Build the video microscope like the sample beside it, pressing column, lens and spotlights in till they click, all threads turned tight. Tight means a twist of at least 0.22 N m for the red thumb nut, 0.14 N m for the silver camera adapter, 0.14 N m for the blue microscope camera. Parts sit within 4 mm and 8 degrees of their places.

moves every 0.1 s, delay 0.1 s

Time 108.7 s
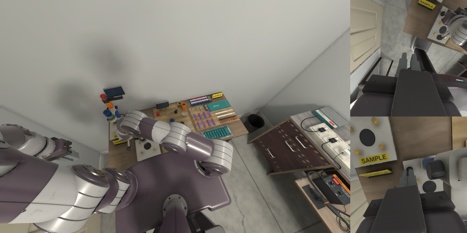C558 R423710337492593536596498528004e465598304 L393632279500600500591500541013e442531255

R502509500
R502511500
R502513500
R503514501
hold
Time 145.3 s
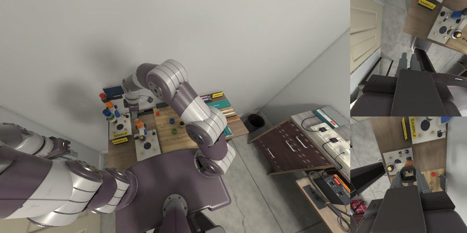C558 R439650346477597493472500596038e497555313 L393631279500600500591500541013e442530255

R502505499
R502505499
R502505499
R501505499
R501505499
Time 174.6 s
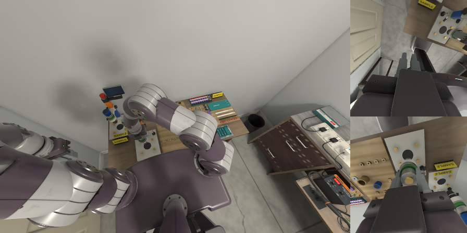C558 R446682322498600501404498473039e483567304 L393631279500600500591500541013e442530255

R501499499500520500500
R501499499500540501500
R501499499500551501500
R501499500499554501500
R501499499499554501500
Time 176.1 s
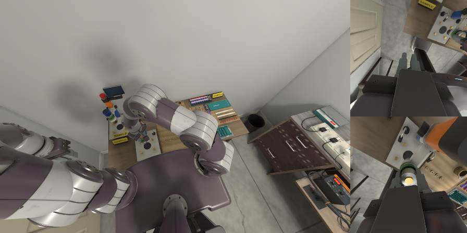C558 R446682322498600502557499582038e483567304 L393631279500600500591500541013e442530255

R502499498498555501500
R502499498499555501500
R501499498499554502500
R501499498499554502500
R501499498499554502500
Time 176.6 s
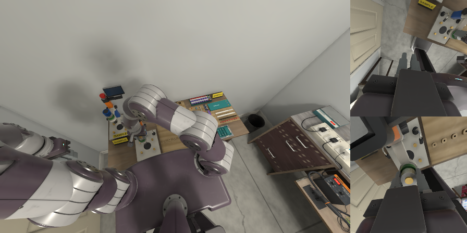C558 R446682322499600502600501497038e483567304 L393631279500600500591500541013e442530254

R501499498499554502500
R501499498499554501500
R501499498500554501500
R501499498500554501500
R501499499500555501500
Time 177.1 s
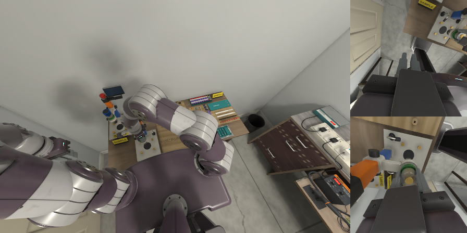C558 R446682322499600501553502415038e483568304 L393631279500600500591500541013e442530255

R501499499500552501500
R501499499500534501500
R501499499500514501500
hold
hold
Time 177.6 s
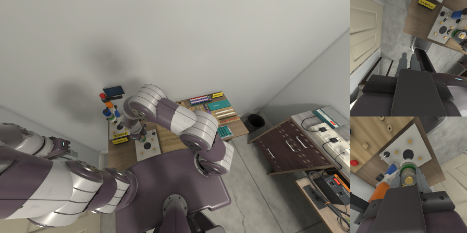C558 R446682322498600501485501401038e483568304 L393631279500600500591500541013e442530255

R501499499501500500510
R501499499501500500509
hold
hold
R501499500500497501500
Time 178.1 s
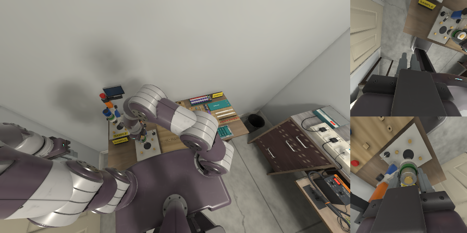C558 R446682322499600502485502401047e483568304 L393631279500600500591500541013e442530255

R501499500500480500500
R502499500500460499500
R501500499500449499500
R501500499500446500500
R501499499501445500500
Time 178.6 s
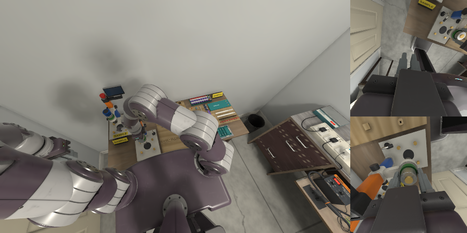C558 R446682322499600501532502405047e483568304 L393631279500600500591500541013e442530255

R502499500501446500500
R502499500500446499500
R501499500500446499500
R501499499501446500500
R501500499501446500500
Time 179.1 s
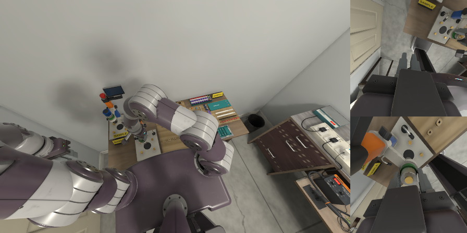C558 R446682322498600501597502475047e483568304 L393631279500600500591500541013e442530255

R501499499500446499500
R501499500500446499500
R501499500501446499500
R502500500501446500500
R501499499501446500500
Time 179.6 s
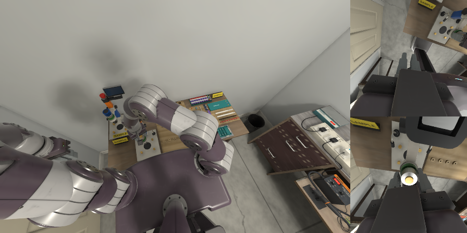C558 R446682322498600501574500567047e483568304 L393631279500600500591500541013e442530255

R501499499501446499500
R501499500501446499500
R502500500500446499500
R502499500500446499500
R501499500501446500500
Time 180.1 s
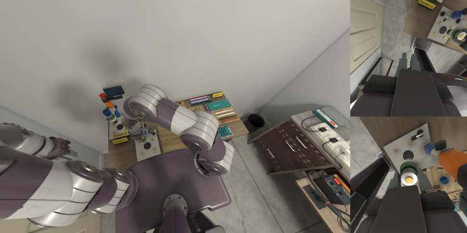C558 R446682322498600501485498599047e483568304 L393631279500600500591500541013e442530255

R501499499501446500500
R501500499501446499500
R501499499501446499500
R501499500500446500500
R501499500500446500500
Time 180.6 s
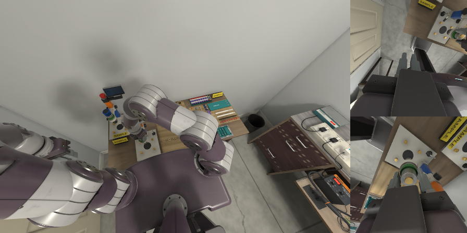C558 R446682322498600502409498542047e483568304 L393631279500600500591500541013e442530255

R502500500501448500500
R502499499501466500500
R501499499500486500500
hold
R501499500500500500460
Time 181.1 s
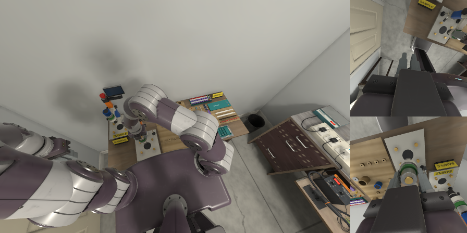C558 R446682322498600501404498473047e483567304 L393631279500600500591500541013e442530255

R502499500500501500460
R502499500500501500460
R501500499500500500490
R501500499500502500490
R501500499500520500490
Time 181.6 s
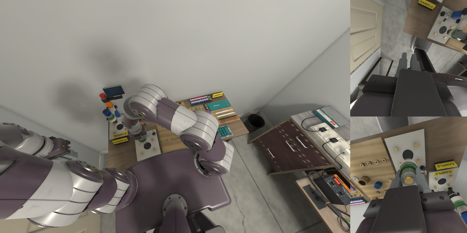C558 R446682322498600501404498473039e483567304 L393631279500600500591500541013e442530255

R501500499500541500500
R501500500500552501500
R501500500499554501500
R501499499499554500500
R501500499499554500500
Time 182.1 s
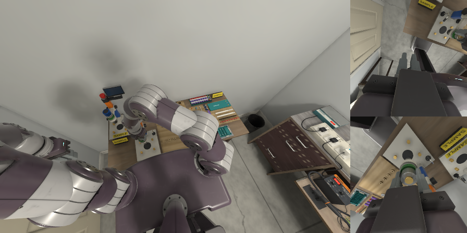C558 R446682322498600502409497540039e483567304 L393631279500600500591500541013e442530255

R502500499499554500500
R502500499499554501500
R502500499499554501500
R501499499498554500500
R501499499498554500500
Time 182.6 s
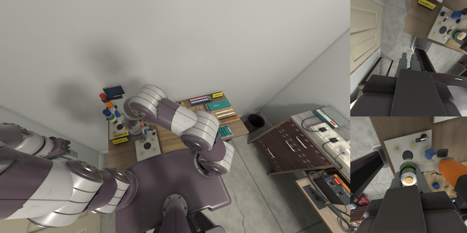C558 R446682322498600503483497598039e484567304 L393631279500600500591500541013e442530255

R501500499498554501500
R501500499499555501500
R501499499499555501500e497498502 Le500500500
R501499498499554502500
R501500498499554502500
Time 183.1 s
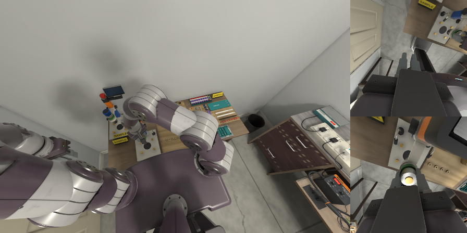C558 R446682322499600502573499568039e483567304 L393631279500600500591500541013e442530255

R501499498499554501500
R501499498499554502500
R501500498499554502500
R501499498499554502500
R501499498499555501500
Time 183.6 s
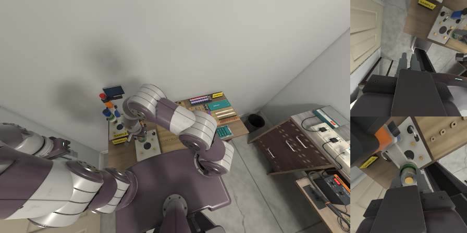C558 R446682322499600502597502477039e483567304 L393631279500600500591500541013e442530255

R501499498499555501500
R501500498499554501500
R501500499499554501500
R501500499499554501500
R501500499499552501500
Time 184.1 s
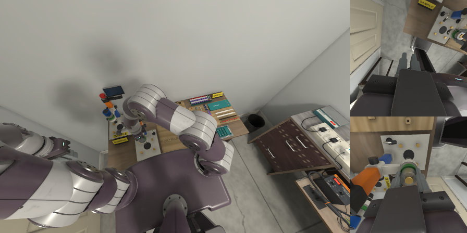C558 R446682322499600502534502406039e483567304 L393631279500600500591500541013e442530255

R501500499499534501500
R501499499500514501500
hold
hold
R501499499499500500510
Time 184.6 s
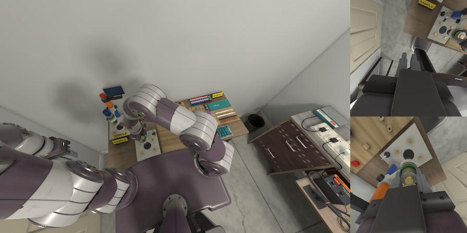C558 R446682322498600502484502401039e483567304 L393631279500600500591500541013e442530255

R500499499499500500509
R501500499500497500500
R501500500501480500500
R502499500501459500500
R501499500500448500500
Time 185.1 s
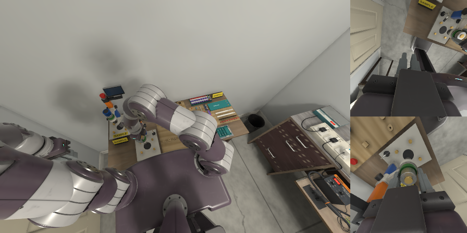C558 R446683322499600502495502400048e483568304 L393631279500600500591500541013e442530255

R501499499500446500500
R501499499500446500500
R501499499501446499500
R501499500501446499500
R501500500501446499500
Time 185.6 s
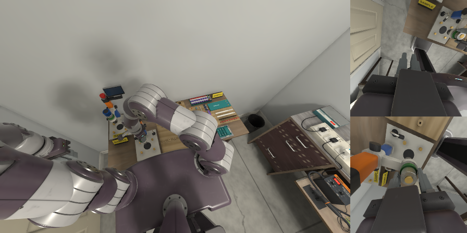C558 R446682322498600501579502439048e483567304 L393631279500600500591500541013e442530255

R502500500500446500500
R502499499500446500500
R501499500501446499500
R501499500501445499500
R501499499500445499500
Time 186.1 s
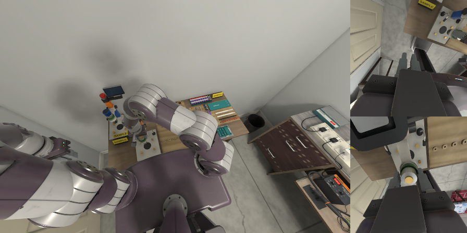C558 R446683322498600502595501533048e483567304 L393631279500600500591500541013e442530255

R501499499500446499500
R501500500501446500500
R502500500501446500500
R502499499501446499500
R501499499501446499500
